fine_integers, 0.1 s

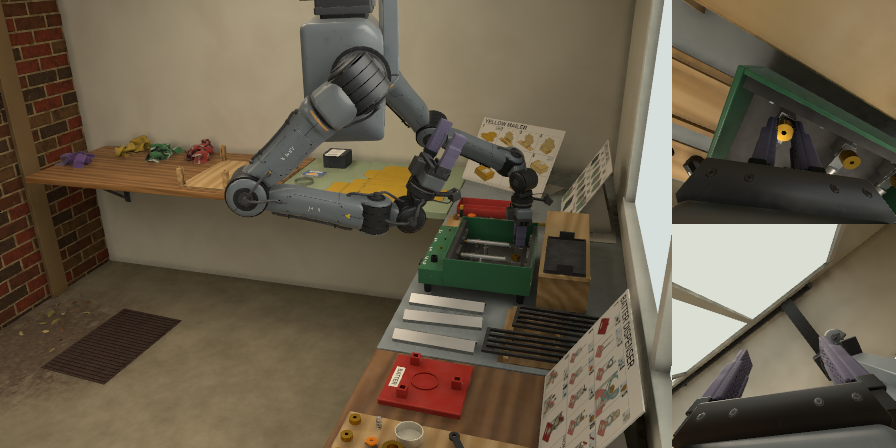R 233 -201 598, 45 2 89, -19 98 7, 94. L 517 383 83, 0 0 -100, 3 -100 0, 22. Base. Camera 109 -1526 932, -9 92 -38, 100 8 -5
23330,-20094,59814,291,4640,2022,9400,51720,38309,8292,-31407,-503,-7,2211,0,0,0

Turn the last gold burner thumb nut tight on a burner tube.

23313,-20088,59820,294,4641,2021,9400,51710,38332,8405,-31328,2381,-4,3711,-12,15,2
